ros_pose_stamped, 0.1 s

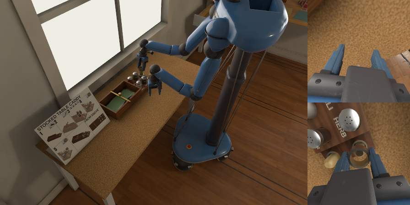R 606 -144 865, 9 15 -98, 84 -54 0, 45. L 421 138 882, 0 0 -100, -90 -43 0, 62. Base. Camera 164 1269 2050, 15 -66 -74, -97 -24 1
right_pose: {position: {x: 0.6058, y: -0.1444, z: 0.8645}, orientation: {x: -0.875, y: -0.476, z: -0.079, w: 0.045}}
right_gripper: {position: 0.0447}
left_pose: {position: {x: 0.4212, y: 0.1376, z: 0.8822}, orientation: {x: 0.844, y: -0.536, z: -0.001, w: 0.000}}
left_gripper: {position: 0.0617}
base: {forward: 0.0000, left: 0.0000, turn_left: 0.000}

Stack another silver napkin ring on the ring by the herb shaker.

right_pose: {position: {x: 0.6063, y: -0.1448, z: 0.8622}, orientation: {x: -0.875, y: -0.476, z: -0.076, w: 0.042}}
right_gripper: {position: 0.0351}
left_pose: {position: {x: 0.4213, y: 0.1376, z: 0.8822}, orientation: {x: 0.844, y: -0.536, z: -0.001, w: 0.000}}
base: {forward: 0.0000, left: -0.0001, turn_left: 0.000}
